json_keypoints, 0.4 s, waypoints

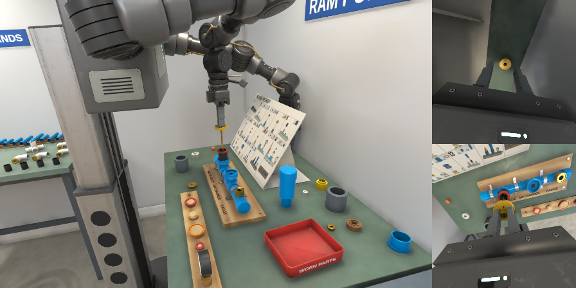R 310 52 236, 0 0 -100, 7 -100 0, 15. L 636 231 39, 0 0 -100, 100 10 0, 44. Base. Camera 216 -767 491, 8 92 -38, 99 -11 -6
{"right": {"points": [310.4, 53.0, 355.5, 309.2, 70.0, 235.5, 311.8, 34.9, 235.6]}, "left": {"points": [637.0, 231.0, 159.1, 668.1, 233.8, 39.0, 604.8, 227.6, 39.3]}, "base": [0.0, 0.0, 0.000]}

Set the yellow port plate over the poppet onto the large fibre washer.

{"right": {"points": [310.6, 53.0, 334.4, 309.7, 68.7, 214.4, 312.1, 36.6, 214.5]}, "left": {"points": [636.9, 230.9, 159.2, 668.0, 233.7, 39.0, 604.7, 227.5, 39.3]}, "base": [0.0, 0.0, 0.001]}
